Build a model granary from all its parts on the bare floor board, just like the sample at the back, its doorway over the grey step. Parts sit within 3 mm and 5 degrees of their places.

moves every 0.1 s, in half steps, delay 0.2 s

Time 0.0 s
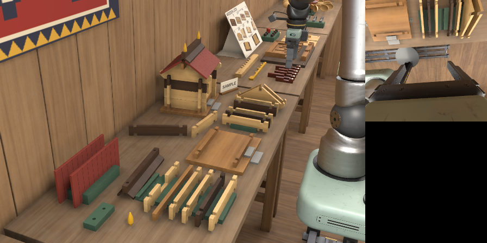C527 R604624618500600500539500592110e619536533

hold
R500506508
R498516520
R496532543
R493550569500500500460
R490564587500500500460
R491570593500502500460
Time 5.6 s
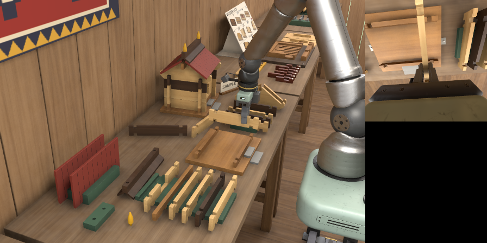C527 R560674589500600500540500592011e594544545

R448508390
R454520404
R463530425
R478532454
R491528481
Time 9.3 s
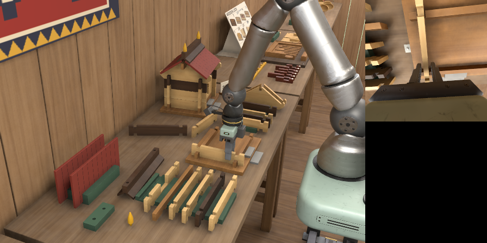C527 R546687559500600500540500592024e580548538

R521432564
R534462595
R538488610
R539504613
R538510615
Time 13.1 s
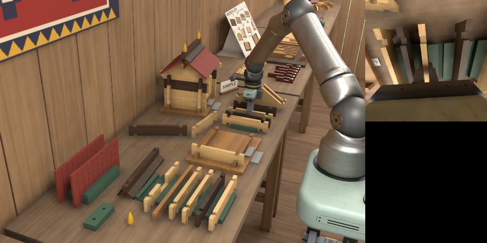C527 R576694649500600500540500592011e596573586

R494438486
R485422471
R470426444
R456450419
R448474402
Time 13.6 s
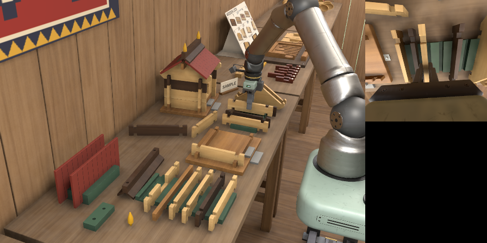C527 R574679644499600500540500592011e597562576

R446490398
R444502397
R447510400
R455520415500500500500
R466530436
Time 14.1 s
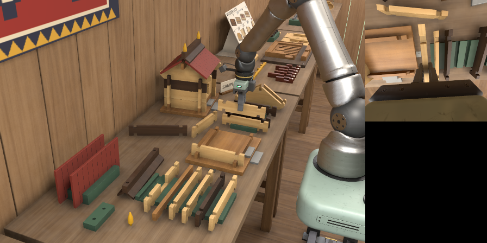C527 R560675617500600500540500592011e591552560

R479532463
R492528483
R499518496
R500510500
hold
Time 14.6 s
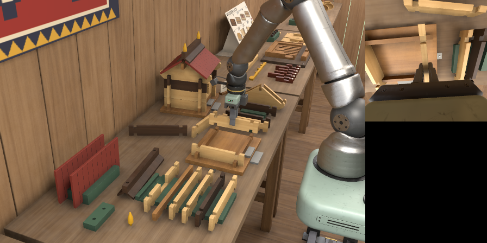C527 R553682604500600500540500592011e587553558

hold
hold
R500510500
R500520500
R500520500
R500518500
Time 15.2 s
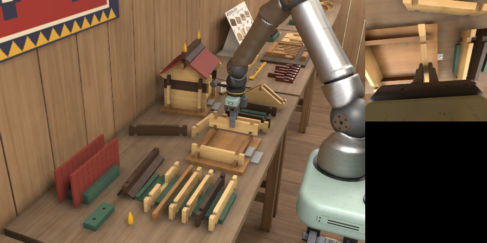C527 R553684604500600500540500592011e586555560

R500516500
R499516502
R500516500
R500516500
R500510500
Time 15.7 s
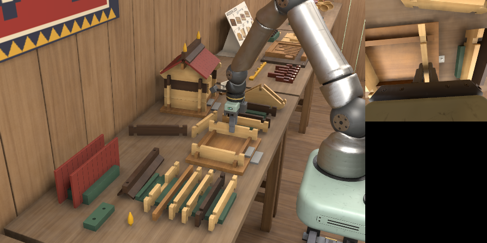C527 R553689605500600500540500592011e584557562

hold
hold
R500500500498500499513
hold
R500500500500500500500
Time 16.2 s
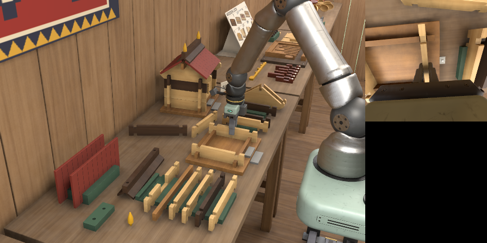C527 R553691605500600500540500592012e584558563

hold
hold
hold
R500484500
R498464499
R492434492500494500500
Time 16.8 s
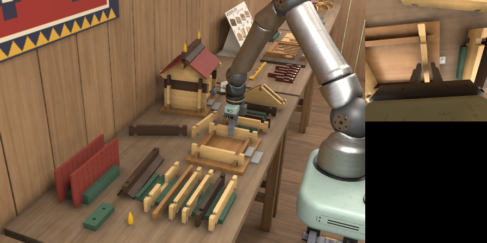C527 R553691604500600499540501592024e584557562

R483414479500486500500
R460426449500470500500
R439458423500454500500
R426486409500446500500
R425502406500444500500
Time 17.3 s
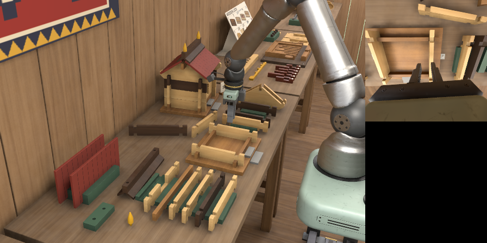C527 R547673597500600500524500597024e589548550

R423512406500442500500
R423514404500442500500
R423512404500444500500
R423512406500444500500
R423512406500442500500
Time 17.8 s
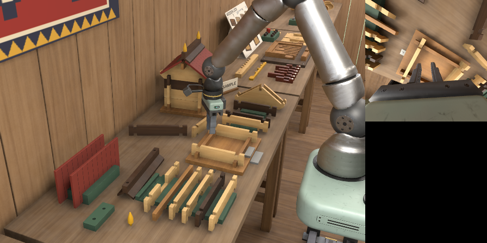C527 R528674573500600500474500597024e582549544

R425512406499442502500
R425514406499444502500
R426514409500444500500
R432514417500450500500
R445514430500458500500
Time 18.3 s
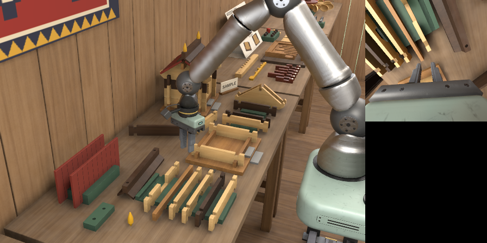C527 R505678544500600500424500565024e567556538

R464514452500472500500
R478514473499484502500
R491512489
R497508497
R500504500
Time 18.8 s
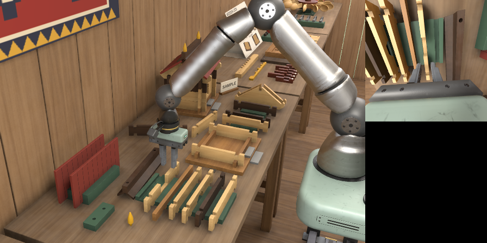C527 R494682530500600500408500540024e559562536

hold
hold
hold
R502512501
R502528501
R502542501
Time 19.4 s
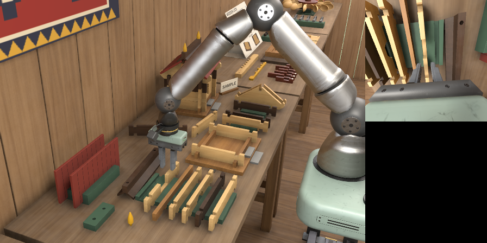C527 R494683530499600500408499540024e559562536

R502546501
R500536500
R501520498
R501508498
R500504500
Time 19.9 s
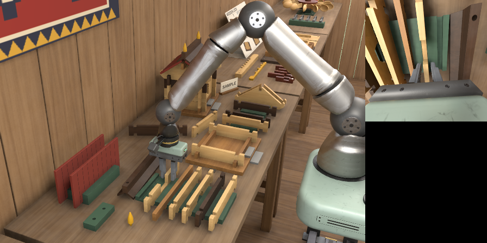C527 R494693530500600500408500540024e554567536

hold
R500500500500500500476
hold
hold
hold
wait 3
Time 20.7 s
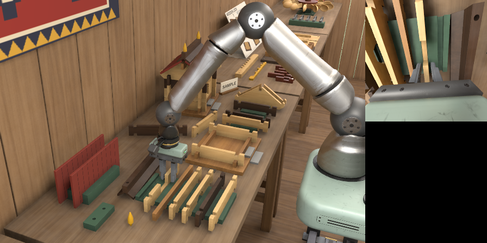C527 R494694530499600500408499540011e554567536

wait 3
R500482500
R503458503
R517430513
R536414529
R565428551
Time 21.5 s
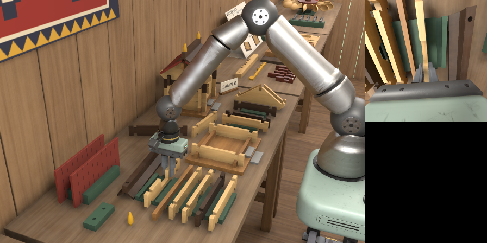C527 R495685531499600500408499540011e559562537

R587456568
R596482579
R600494580
R600500580
R600500580
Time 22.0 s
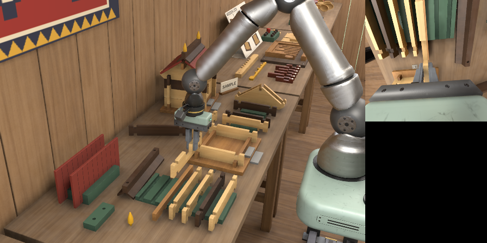C527 R518674549499600500408499540011e580549542

R600498580
R602498581
R602500581
R598502579
R590504571501500498500
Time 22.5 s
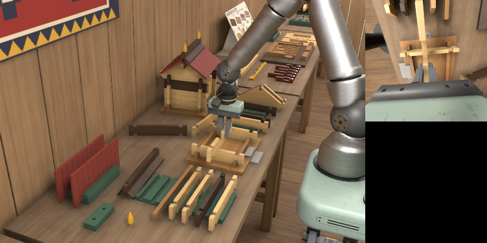C527 R544674570499600500408499540011e594544546

R576506561
R553512542
R531516523
R512512510
R501506502
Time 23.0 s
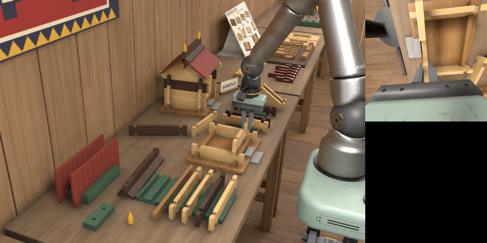C527 R564676586500600500408500540011e605544552

hold
R500502500
hold
R500500500
R500500500
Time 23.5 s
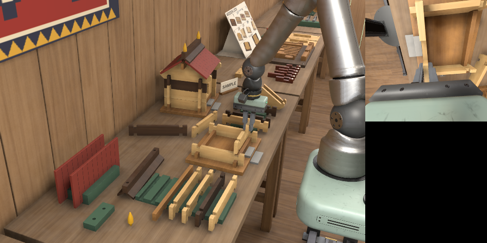C527 R565677586500600500408500540011e604544553

R500510500498500499500
R501520498
R500520500
R500516500
R500516500
R500518500
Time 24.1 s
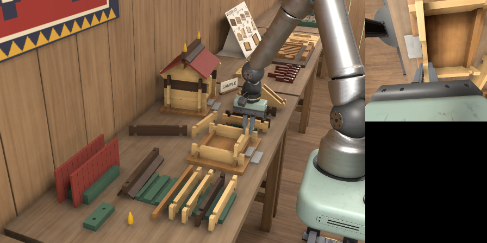C527 R565681586500600499408500540011e603546556

R500516500
R500516500
hold
R500502500
hold
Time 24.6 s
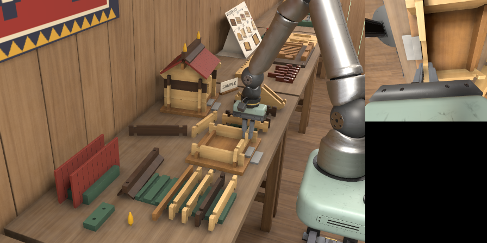C527 R565685586500600500408500540011e600548559

hold
R500502500500500500513
hold
hold
hold
hold
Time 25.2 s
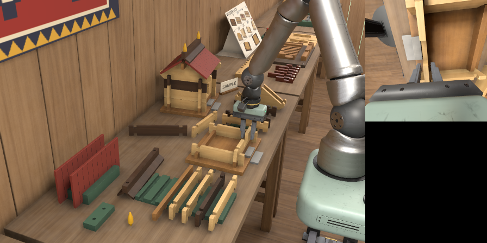C527 R565686586500600499408500540024e600549559

hold
R500484500
R499464498
R497440489
R489424472
R478440438
R468470406
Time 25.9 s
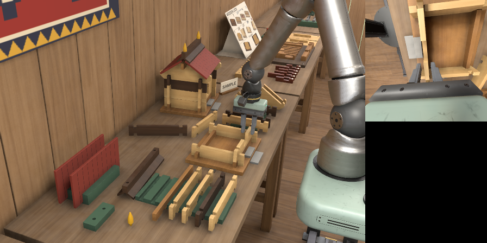C527 R564676584500600500408500540024e606542549

R462494392
R462506390
R462512390
R462512390
R462512390
